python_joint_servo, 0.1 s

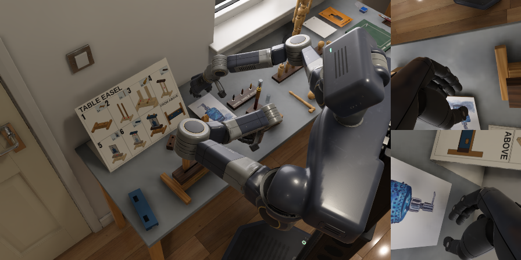R joints 47 73 -104 66 62 -45 -20, 605 -336 67, 6 -50 -86, 73 61 -31, 28, tips 15 26 124, 24 68 125, 6 68 125, -10 41 66, -21 39 59. L joints -16 85 -107 97 59 -71 -49, 342 -139 152, 82 -6 -57, 56 29 78, 26, tips 15 -26 124, 21 -67 125, 4 -68 125, -12 -68 122, -28 -70 109. Torso joints 625. Base. Camera 71 643 1268, 30 -52 -80, -86 -50 0
right.servo_j([0.828, 1.276, -1.813, 1.151, 1.078, -0.794, -0.348])
right.gripper.move(0.028)
right.move_thumb(0.015, 0.026, 0.124)
right.move_index(0.024, 0.068, 0.125)
right.move_middle(0.006, 0.068, 0.125)
right.move_ring(-0.010, 0.041, 0.066)
right.move_little(-0.021, 0.039, 0.059)
left.servo_j([-0.280, 1.488, -1.874, 1.690, 1.031, -1.241, -0.848])
left.gripper.move(0.026)
left.move_thumb(0.015, -0.026, 0.124)
left.move_index(0.021, -0.067, 0.125)
left.move_middle(0.004, -0.068, 0.125)
left.move_ring(-0.012, -0.068, 0.122)
left.move_little(-0.028, -0.070, 0.109)
torso.move(0.625)
base.move(0.000, 0.000, 0.000)

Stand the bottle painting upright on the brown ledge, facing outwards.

right.gripper.move(0.027)
right.move_index(0.024, 0.069, 0.125)
left.servo_j([-0.345, 1.476, -1.916, 1.603, 1.003, -1.199, -0.988])
left.move_thumb(0.015, -0.026, 0.125)
left.move_index(0.021, -0.067, 0.126)
left.move_middle(0.004, -0.067, 0.125)
left.move_little(-0.027, -0.070, 0.109)
